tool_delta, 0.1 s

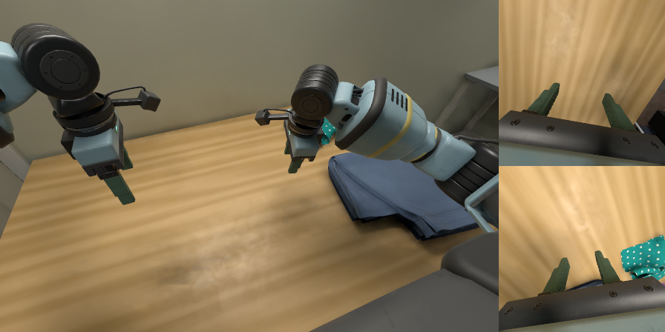R 104 395 406, -4 98 21, -8 -21 97, 47. L -225 312 269, 0 100 -1, 38 0 -93, 77. Base. Head -20 46. Camera 1283, 0 72 70, 100 0 0

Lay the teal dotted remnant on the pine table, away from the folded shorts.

R481525513503497517500 L500500500 B500500500
